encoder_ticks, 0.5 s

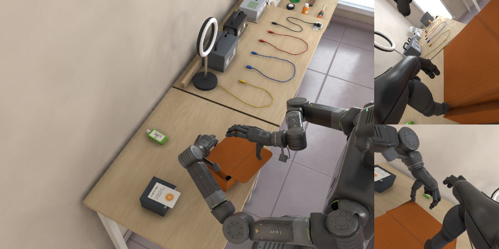R joints 61 23 -66 136 4 -103 73, 436 -12 205, 48 16 -86, 87 4 49, 96, tips 15 -36 106, 21 130 107, 4 130 108, -13 131 105, -30 123 86. L joints 66 16 -47 63 95 -75 -64, 571 8 119, 7 -29 -95, 7 96 -29, 62, tips 13 -6 124, 24 -83 125, 6 -84 125, -10 -40 66, -21 -39 59. Torso joints 266. Base. Camera 252 777 1347, 30 -55 -78, -88 -47 -1
2746,2307,1294,3593,2093,877,2883,96,15,-36,106,21,130,107,4,130,108,-13,131,105,-30,123,86,2802,2234,1518,2768,3126,1194,1319,62,13,-6,124,24,-83,125,6,-84,125,-10,-40,66,-21,-39,59,266,0,0,2048

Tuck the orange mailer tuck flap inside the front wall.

2641,2347,1111,3573,1818,950,2980,96,15,-36,107,21,129,108,4,130,108,-13,131,105,-30,125,84,2772,2232,1513,2764,3122,1214,1293,46,18,-17,125,24,-83,125,6,-84,125,-10,-40,65,-21,-39,59,266,0,0,2048
